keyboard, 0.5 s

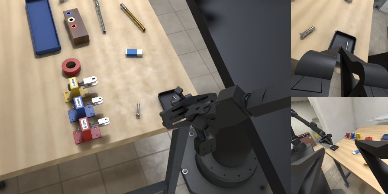R 110 594 888, -37 7 -93, -93 3 37, 66. L 88 751 511, -31 71 63, 90 1 43, 4. Camera 789, 1 81 58, 100 -1 0

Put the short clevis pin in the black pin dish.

L> a5 f22 w12 x4
